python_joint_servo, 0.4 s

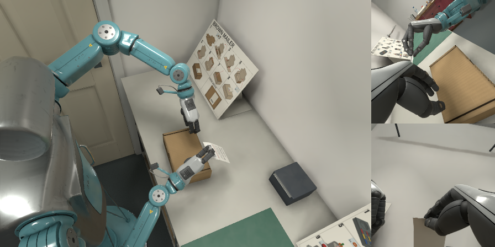R joints 14 13 -33 116 -63 -26 99, 540 -56 1035, 83 49 -27, 46 -31 83, 0, tips 15 42 123, 21 49 125, 4 55 124. L joints 116 29 -122 83 -38 44 122, 538 90 992, 3 1 -100, -8 100 1, 23, tips 15 -28 125, 21 -66 125, 4 -66 125. Torso joints 299. Base. Camera 281 -441 1781, 25 56 -79, 92 -38 2
right.servo_j([0.245, 0.225, -0.572, 2.031, -1.095, -0.449, 1.735])
right.gripper.move(0.000)
right.move_thumb(0.015, 0.042, 0.123)
right.move_index(0.021, 0.049, 0.125)
right.move_middle(0.004, 0.055, 0.124)
left.servo_j([2.031, 0.500, -2.136, 1.444, -0.672, 0.770, 2.127])
left.gripper.move(0.023)
left.move_thumb(0.015, -0.028, 0.125)
left.move_index(0.021, -0.066, 0.125)
left.move_middle(0.004, -0.066, 0.125)
torso.move(0.299)
base.move(0.000, 0.000, 0.000)

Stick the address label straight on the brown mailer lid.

right.servo_j([0.239, 0.217, -0.861, 2.066, -1.365, -0.739, 1.897])
right.move_thumb(0.020, 0.066, 0.110)
right.move_index(0.018, 0.026, 0.112)
right.move_middle(0.005, 0.048, 0.120)
left.move_thumb(0.016, -0.028, 0.124)
left.move_middle(0.004, -0.066, 0.126)
